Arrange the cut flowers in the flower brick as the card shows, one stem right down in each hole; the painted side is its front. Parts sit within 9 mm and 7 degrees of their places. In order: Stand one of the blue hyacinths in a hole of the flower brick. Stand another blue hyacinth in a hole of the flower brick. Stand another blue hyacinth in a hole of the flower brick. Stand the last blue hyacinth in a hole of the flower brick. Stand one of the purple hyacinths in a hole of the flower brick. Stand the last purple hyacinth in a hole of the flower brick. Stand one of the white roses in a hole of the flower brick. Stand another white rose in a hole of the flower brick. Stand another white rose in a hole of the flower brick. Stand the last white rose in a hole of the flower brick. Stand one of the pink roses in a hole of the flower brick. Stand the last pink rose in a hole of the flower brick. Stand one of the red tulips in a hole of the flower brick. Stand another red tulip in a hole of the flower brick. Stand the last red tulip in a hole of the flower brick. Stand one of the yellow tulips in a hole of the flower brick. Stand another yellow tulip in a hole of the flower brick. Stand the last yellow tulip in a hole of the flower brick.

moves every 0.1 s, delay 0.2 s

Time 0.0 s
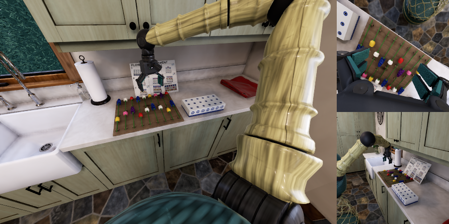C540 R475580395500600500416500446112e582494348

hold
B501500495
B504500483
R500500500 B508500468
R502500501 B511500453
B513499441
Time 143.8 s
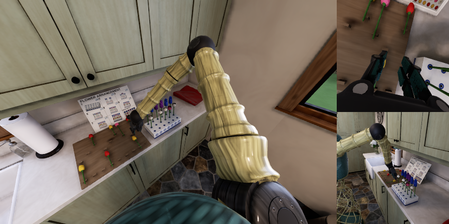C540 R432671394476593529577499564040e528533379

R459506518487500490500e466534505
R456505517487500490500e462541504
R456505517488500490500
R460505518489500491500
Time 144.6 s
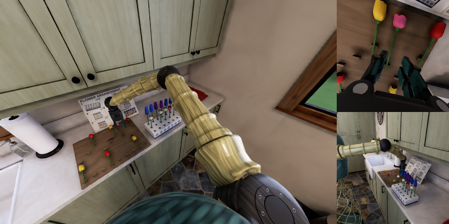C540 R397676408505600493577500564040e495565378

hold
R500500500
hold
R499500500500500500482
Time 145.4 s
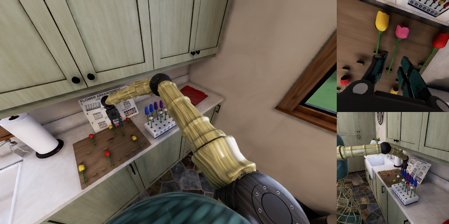C540 R394678410508599490577500564022e491569377

R499519500
R500513500
R501508499
hold
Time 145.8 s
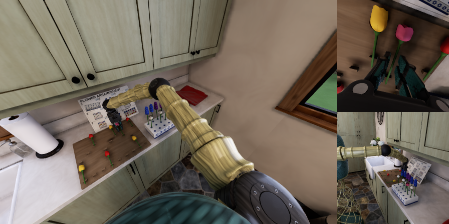C540 R394686410509599490577500564022e489575376

hold
R499499500500500500478
hold
hold
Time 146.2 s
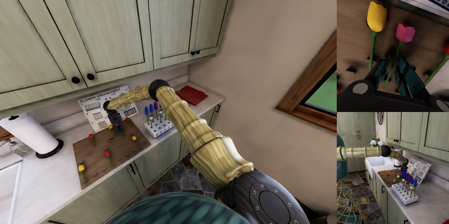C540 R394688410509599490577500564022e489575377

hold
hold
R500496500501500501500
R501490500503500502500
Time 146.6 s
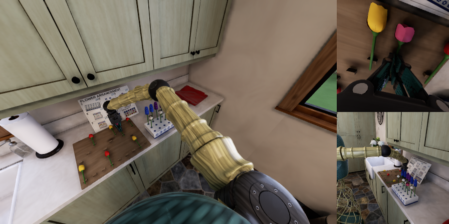C540 R394688410509599490577500564005e489575377

R501477499507500506500
R502467498511500509500
R503465497513500511500
R502473496511500510500
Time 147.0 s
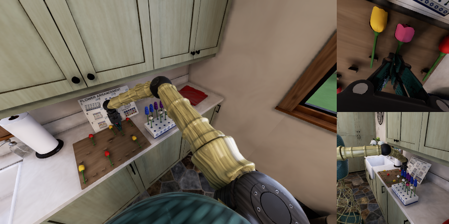C540 R394681409502600498577500564005e496564378

R501485498
R500496499501500501500
hold
hold
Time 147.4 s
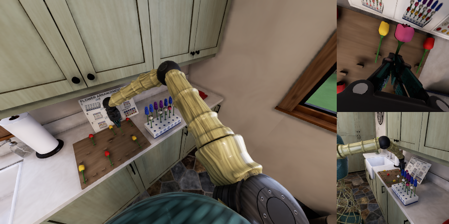C540 R395672409491599510577500564005e501553379

hold
hold
hold
R500500500
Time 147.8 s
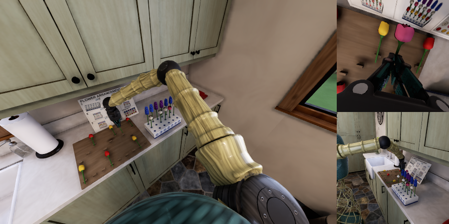C540 R395672409491599510577500564005e501553379

hold
hold
R505497498502500502500
R512495497505500504500
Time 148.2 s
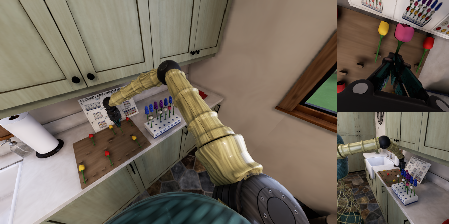C540 R395672409491599510577500564005e501553379

R523491494508500507500e522467498
R533487490510500509500e527457495
R538485488512500510500e529454492
R539486487512500510500e523453487
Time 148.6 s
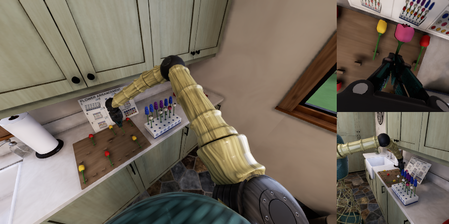C540 R402669407483597520577500564005e510540377

R537488487511500509500
R535489488510500508500
R534491488510500508500
R538491488512500509500
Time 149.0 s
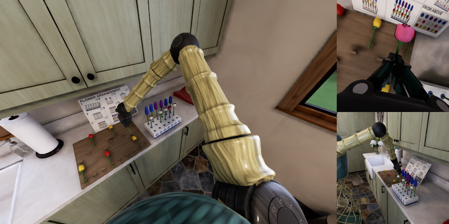C540 R419663402469588536576500564005e523525375

R542490486513500511500
R543489485514500512500
R544489486515500512500
R545491487515500512500
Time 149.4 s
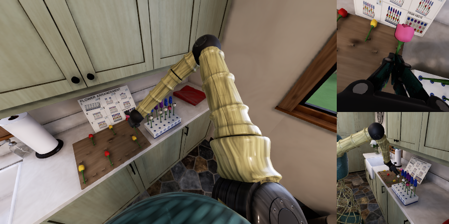C540 R436658395457575550576500565005e552534380

R546493489515500512500
R546493493515501512500
R546494498515501512500
R545496507515500512500e564538484
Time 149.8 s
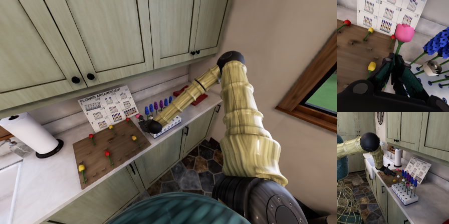C540 R456654390445554564576500565005e581551380

R543498517515500512500
R535501532513500510500
R525503544511501509500
R508504545509501507500
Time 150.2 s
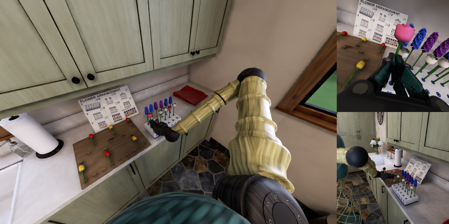C540 R474652394438529573576501565005e607566372

R496505538507500504500
R491505526504500502500
R493503515502501501500
R496501506
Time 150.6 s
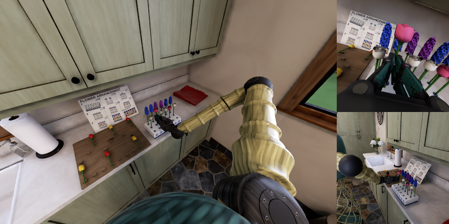C540 R477654411436514575576500565005e607570372

R498500501
hold
hold
R499500500
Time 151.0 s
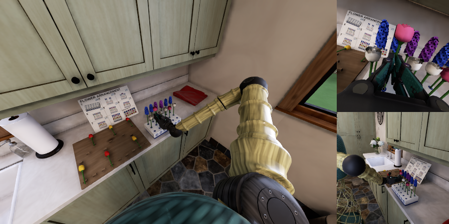C540 R475654414436513576577500564005e605571374

hold
R499500501
R499500501
R499500500
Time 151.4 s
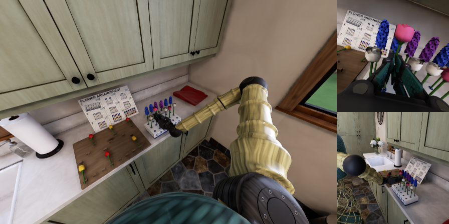C540 R475655414436513576577500564005e605571374

hold
hold
R499503499
R499508499
R499512500
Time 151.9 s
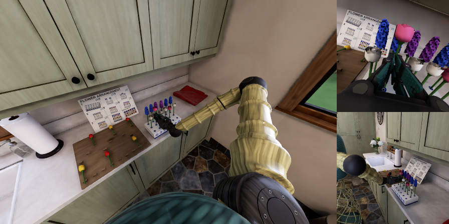C540 R475655414436513576577500564005e604571374

R500515500
R500519499
R499521499
R499520500
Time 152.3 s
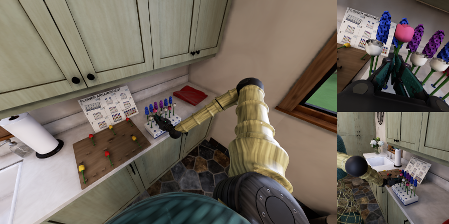C540 R475661414436513576577500564005e601574376

R500517500
R500509499
hold
hold
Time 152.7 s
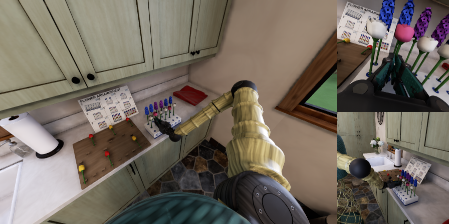C540 R475669414436513576577500564005e598578377

hold
hold
hold
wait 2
R500499499500500500520
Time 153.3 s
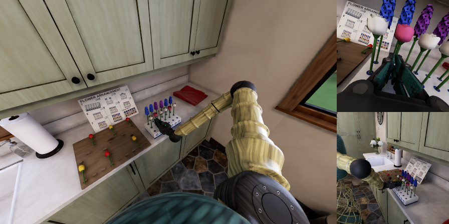C540 R475669414436513576577500564005e598578378

hold
hold
hold
hold
hold
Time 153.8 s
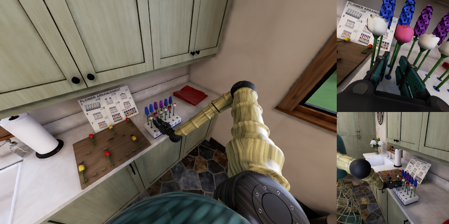C540 R475669414436513576577500564026e598578377

R502500497
R506500492
R510499481499500498500
R512498468496500496500e514493493
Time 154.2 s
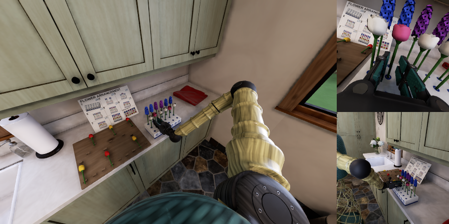C540 R476669413436513576577500564026e599578377

R507498460492500494503e509488495
R495497457488500491500
R482497459486500488503
R472497462486500488500
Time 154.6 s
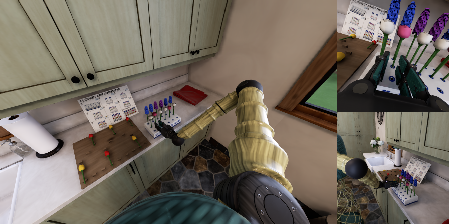C540 R478668397438527574577501564029e602573375

R468497464486500488505
R465496466485500488500
R462497467485500487503e435464514
R459500469485500487500e429463511
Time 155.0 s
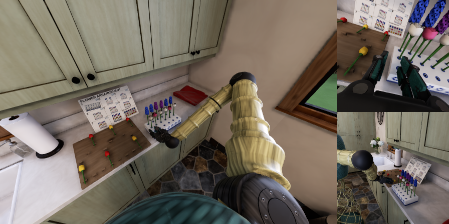C540 R468667383444549567577500564037e584562381

R457502471486500488500e427467506
R457503473486500488500
R458504474485500488500
R458505475485500488500
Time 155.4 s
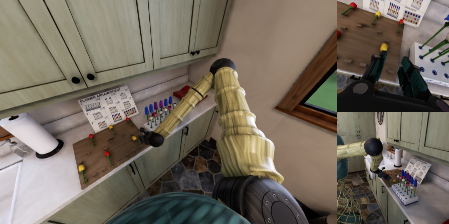C540 R451668370455571554577500564040e554548384

R457506476486500488500
R457507477486500488500
R458508478486500488500
R457507479486500489500
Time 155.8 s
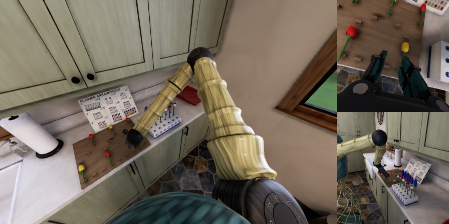C540 R430671358472589535577499564040e525538380

R457507479486500489500
R457508479486500489500
R460509480486500490500
R465508482488500491500
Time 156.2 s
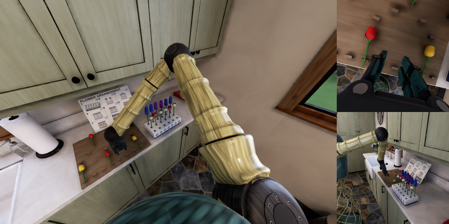C540 R414674350486597518577499564040e502538374

R474505486491500493500
R483503490494500496500
R491502494496500498500
R497501497
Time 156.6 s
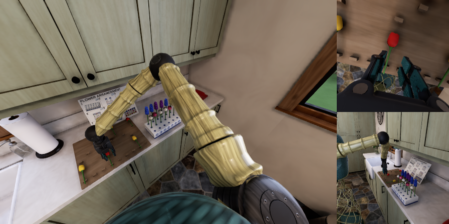C540 R400677343499600502577500564040e492547373

hold
hold
hold
hold
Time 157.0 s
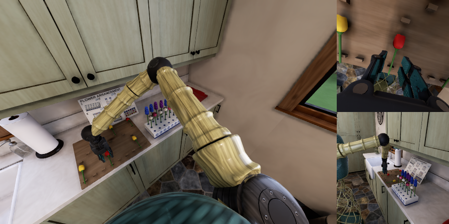C540 R398677342500600499577500564040e491548373

R500500501
hold
R501500501
hold
hold
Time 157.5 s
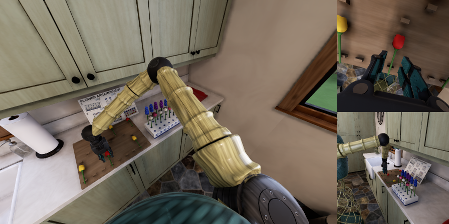C540 R399677342500600500577500564040e491548373

hold
R499506500501500500482
R499513500
R500519500500500500500
R500520500
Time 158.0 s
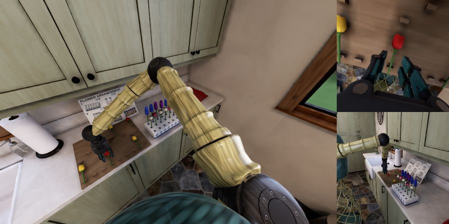C540 R398679342500600500577500564032e490550373

R500516500
R500510500
R500505499
R500502499
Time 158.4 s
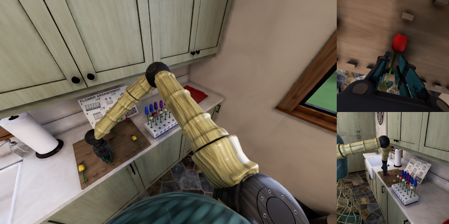C540 R398687342500600500577500564022e488554373

hold
R500500500500500500478
hold
hold
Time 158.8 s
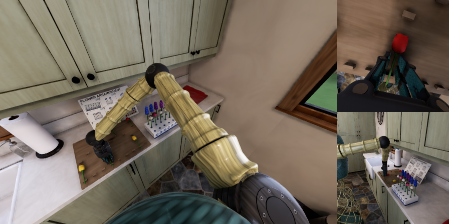C540 R398688342500600500577500564022e488555373

hold
R500499500
R500497499
R500493499502500501500
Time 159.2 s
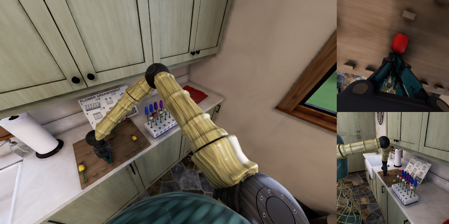C540 R398688342500600500577500564005e488555373

R500482499506500505500
R501471499511500509500
R502469498513500511500e503458488
R502474497512500510500e502467489
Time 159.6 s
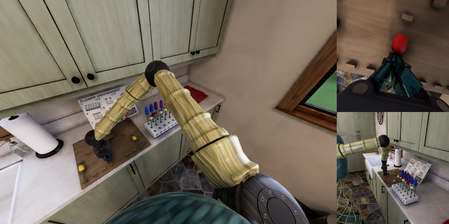C540 R399682342495600506577500564005e489545371

R501486498508500506500
R500496500
hold
hold
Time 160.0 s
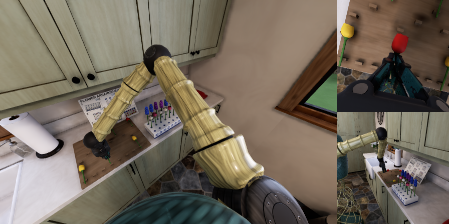C540 R399673341483596521577500564005e489536368

R506499503501500501500
R515497508502500502500
R527496514504500503500
R538494519505500504500
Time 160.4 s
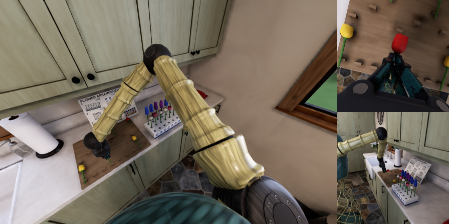C540 R401673343482596522577500564005e492535369

R545493523506500505500
R548493525507500506500
R548493525508500506500
R548493525508500506500
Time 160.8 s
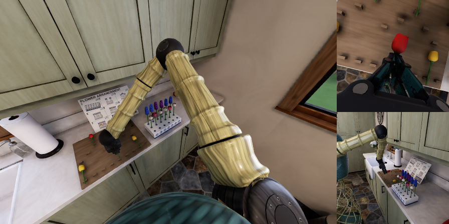C540 R418671352475592529577500564005e510531374

R548494524508500505500
R548494524507500505500
R548493525508500506500
R547493527508500507500
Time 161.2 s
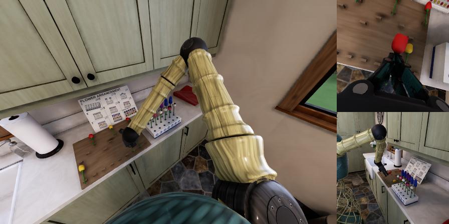C540 R439668362467586539576500564005e537533379

R547494528508500507500
R546494529509501507500
R545494529510501507500e573520491
R544494531510500507500e575522485
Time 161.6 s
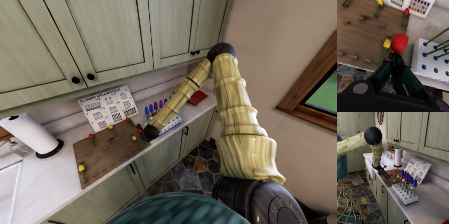C540 R460665375458577549576501565005e570540380

R543494532510500508500e577526480
R542494534511500509500
R541495536512500509500
R539495537512500510500
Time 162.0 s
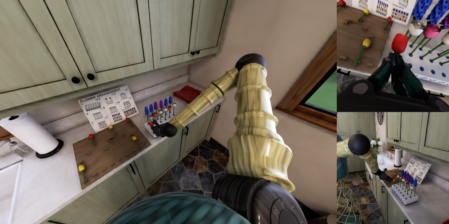C540 R479662389450563559577500564005e603551371

R537496539512500511500
R537496540512500511500
R537497541513501511500
R536499541514501511500
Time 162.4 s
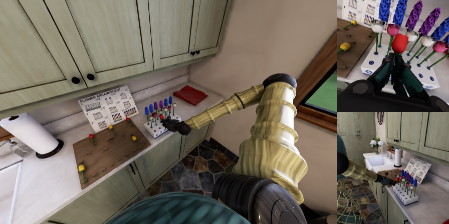C540 R496660406442544569577500564005e631569355

R535501541514500511500
R533502541513500510500
R529503538512500510500
R522503533511500509500
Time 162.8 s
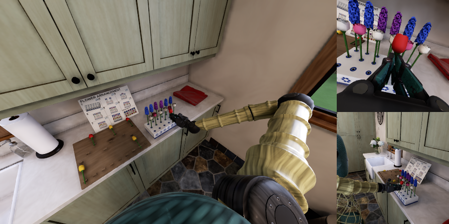C540 R512660424437520575577500564005e641581346

R513503523508500506500
R507501514505501504500
R503499506
hold
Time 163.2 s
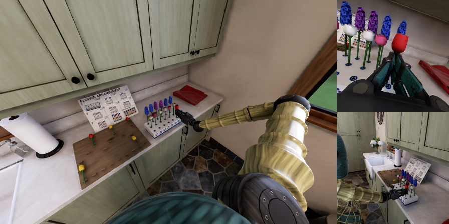C540 R520662436436502576576500564005e637581349

R499499499500500500500
hold
R499500500
hold
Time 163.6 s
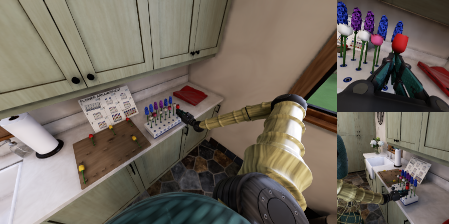C540 R521661437436500577577500564005e637581350

hold
hold
R499499498
hold
hold
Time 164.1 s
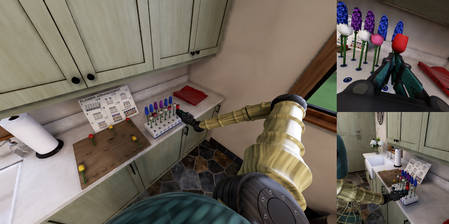C540 R521662437436500577577500564005e637581350

hold
R500502500
R500506500
R500509499
R500512499
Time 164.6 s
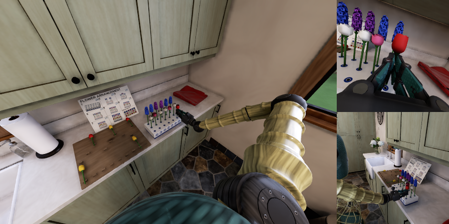C540 R521662437436500577577500564005e636581351

R499516499
R499519499
R499517500
R500514500
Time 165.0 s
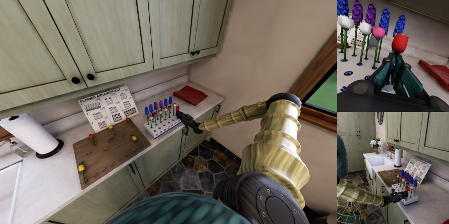C540 R521669437436500577577500564005e632582355

R500508499
hold
hold
hold
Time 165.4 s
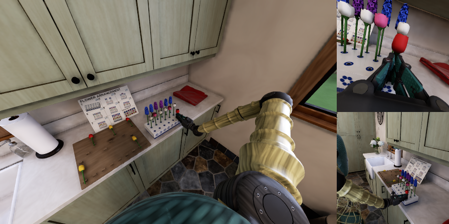C540 R521674437436500577577500564005e629582358

R499499500500500500526
hold
hold
hold
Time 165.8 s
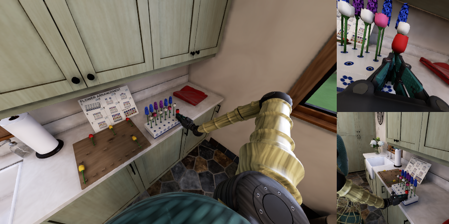C540 R521674437436500577577500564020e629582358

R502499496
R507499491
R510499480
R510497467499500499500
